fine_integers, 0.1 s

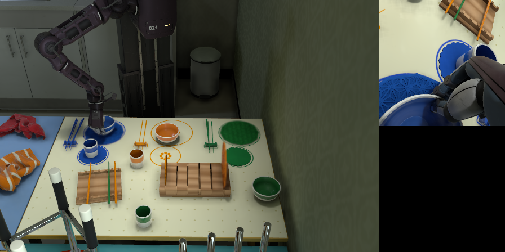R 181 -312 49, -27 15 -95, 86 -40 -31, 0, tips 12 32 104, 20 42 105, 6 43 105, -8 36 47, -18 35 43. Base. Camera 1644 -558 1177, -72 33 -61, 41 91 1
18142,-31173,4920,-24146,-15312,2159,0,1209,3223,10429,2000,4157,10536,557,4273,10473,-808,3565,4704,-1822,3485,4293,0,0,0

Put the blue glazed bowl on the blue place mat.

18166,-31164,4400,-24125,-15350,2181,0,2080,7338,7523,1234,1905,9169,280,2321,9074,-815,3529,4715,-1796,3493,4306,3,-4,0
